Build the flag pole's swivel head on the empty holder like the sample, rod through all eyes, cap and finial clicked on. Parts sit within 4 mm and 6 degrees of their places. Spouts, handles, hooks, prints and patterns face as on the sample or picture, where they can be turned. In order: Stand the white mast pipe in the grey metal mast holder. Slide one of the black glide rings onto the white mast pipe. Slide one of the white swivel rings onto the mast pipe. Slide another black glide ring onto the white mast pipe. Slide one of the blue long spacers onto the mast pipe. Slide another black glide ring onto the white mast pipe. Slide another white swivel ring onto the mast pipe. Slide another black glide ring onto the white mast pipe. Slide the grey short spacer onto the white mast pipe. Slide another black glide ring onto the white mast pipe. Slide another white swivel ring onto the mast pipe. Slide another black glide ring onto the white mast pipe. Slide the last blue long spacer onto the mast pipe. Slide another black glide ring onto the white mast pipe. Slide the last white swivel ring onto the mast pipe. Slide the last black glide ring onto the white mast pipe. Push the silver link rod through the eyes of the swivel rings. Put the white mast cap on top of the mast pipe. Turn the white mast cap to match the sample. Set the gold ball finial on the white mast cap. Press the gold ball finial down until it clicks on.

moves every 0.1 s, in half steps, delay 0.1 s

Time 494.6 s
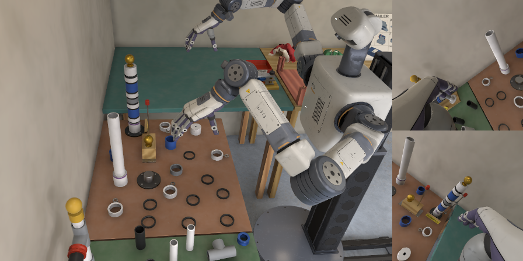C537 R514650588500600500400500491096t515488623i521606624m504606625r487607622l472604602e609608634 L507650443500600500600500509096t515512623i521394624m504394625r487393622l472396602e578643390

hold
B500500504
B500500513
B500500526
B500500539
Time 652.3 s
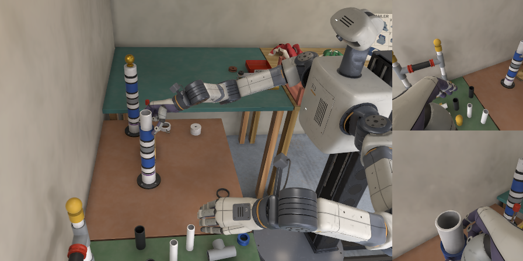C537 R465687495455574451426499567036t514512624i515581625m506545563r490541556l478541551e544689566 L526662381500585553600501499096t515512623i521394624m504394625r487393622l472396602e622658368

Rm500500506r500499507
Rm500500506l501499505
Rm500499505r500500504
Rm500499504r500500502l500500504
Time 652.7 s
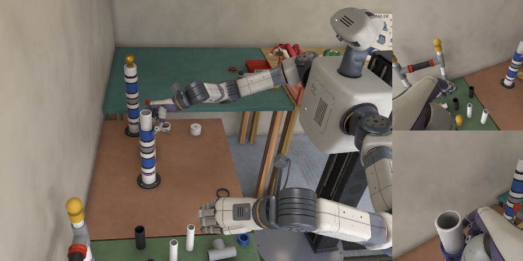C537 R465687495455574451426499567036t514511624i515582625m506544572r490540564l479539557e544689566 L526662381500585553600501499096t515512623i521394624m504394625r487393622l472396602e622658368

Rr500500502l500500502
Rr500500502l500500502
R504494503t500497500i500503500
R511486511502498498500
R525484521505492495500
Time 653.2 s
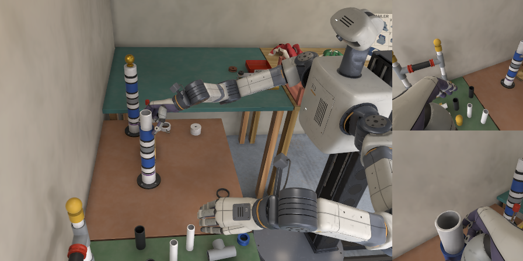C537 R466686496455574451426499567038t514510624i515583625m506543574r490540566l479539560e544688567 L526662381500585553600501499096t515512623i521394624m504394625r487393622l472396602e622658368

R540492531507488493500
R556512531511482492500
R572536523515476490500e519518556
R580554508517472488500
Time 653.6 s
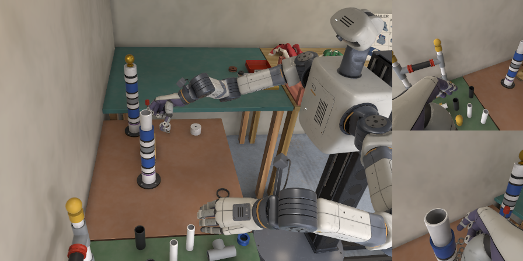C537 R475686501463579451420499560040t514509624i515584625m506543574r490540566l479539560e546691576 L526662381500585553600501499096t515512623i521394624m504394625r487393622l472396602e623658368

R584566491517472488500
R582568477517472490500
R581568469517474492500
R578568468515478492500
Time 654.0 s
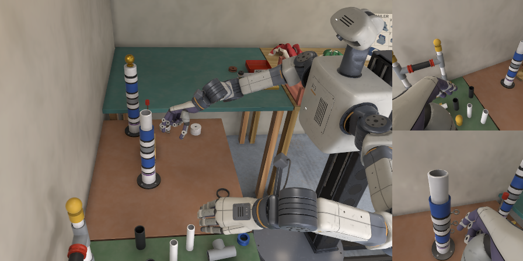C537 R494701498479587456409499541040t514509624i515585625m506543574r490540566l479539560e551696580 L526662381500585553600501499096t515512623i521394624m504394625r487393622l472396602e623658368

R580570465515478494500e516526498
R578568466513480494500e516524496
R578568468514482496500e515526492
R580570465512482496500e519530487
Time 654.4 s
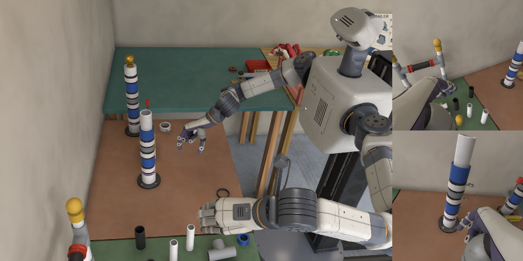C537 R508713493487592462404499530040t514509624i515585625m506543574r490540566l479539560e554702579 L526662381500585553600501499096t515512623i521394624m504394625r487393622l472396602e623658368

R580570465512482496500e520530485
R578572468512484496500e522530483
R578574468512484496500e522530481
R577574470512484496500
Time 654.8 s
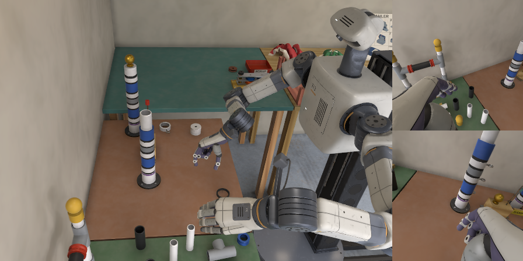C537 R524728486493595469402498518040t514509624i515585625m506543574r490540566l479539560e559708576 L526662381500585553600501499096t515512623i521394624m504394625r487393622l472396602e623658368

R571572471512484498500
R557562476510486499500
R540550483506490499500
R521530491502494500500
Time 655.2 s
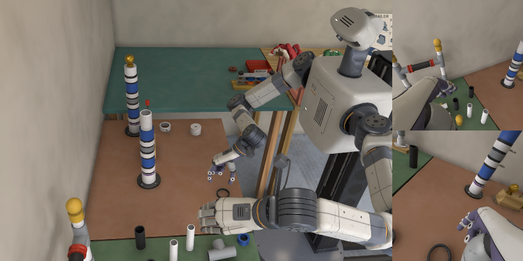C537 R537741481497597475400499508040t514509624i515585625m506543574r490540566l479539560e563713573 L526662381500585553600501499096t515512623i521394624m504394625r487393622l472396602e623658368

hold
hold
hold
R500516498t501504500i501496500
